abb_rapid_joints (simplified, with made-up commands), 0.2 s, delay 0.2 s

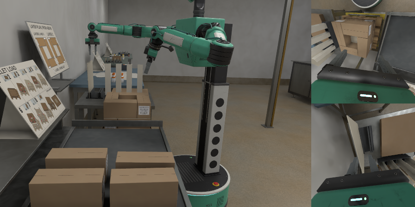R joints 94 53 -91 50 91 -93 -81, 698 -594 1118, 0 2 -100, -98 21 1, 33. L joints 60 65 -56 134 85 -78 46, 450 210 1103, 18 -38 -91, 34 89 -30, 99. Torso joints 736. Base. Camera 828 1566 1267, -30 -92 -26, -95 30 4
T_ROB_R: MoveAbsJ [93.5,52.9,-91.0,50.0,91.3,-92.8,-80.8], v10, fine, tool0;
T_ROB_R: g_MoveTo 33.0;
T_ROB_L: MoveAbsJ [60.0,65.3,-56.2,133.6,85.5,-77.8,45.8], v10, fine, tool0;
T_ROB_L: g_MoveTo 99.4;
Set_torso [735.6];
Set_base [0.0,0.0,0.0];

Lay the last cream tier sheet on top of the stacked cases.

T_ROB_R: MoveAbsJ [88.0,46.9,-90.0,41.0,90.8,-88.8,-84.7], v200, fine, tool0;
T_ROB_L: MoveAbsJ [59.9,65.4,-56.2,133.9,85.5,-77.7,45.9], v10, fine, tool0;
Set_base [0.1,0.0,0.0];
